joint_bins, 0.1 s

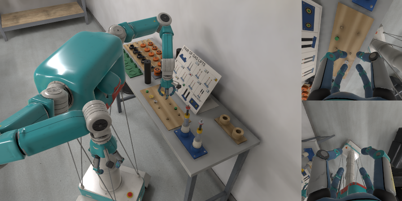R joints 86 106 -66 126 -65 95 46, 308 -402 437, 0 0 -100, -100 8 0, 62, tips 0 -38 123, 38 0 123, 0 38 123, -38 0 123. L joints 65 72 -88 128 -108 68 3, 330 290 164, 1 0 -100, 35 -94 0, 34, tips 0 24 124, 24 0 123, 0 -24 124, -24 0 123. Torso joints 583. Base. Camera 592 -782 1120, -24 70 -67, 95 31 -1

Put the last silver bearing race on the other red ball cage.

128 128 128 128 128 127 128 126 128 128 128 128 128 128 128 128 128 128 128 128 119 132 121 129 114 119 134 70 128 128 128 128 128 128 128 128 128 128 128 128 129 128 128 128
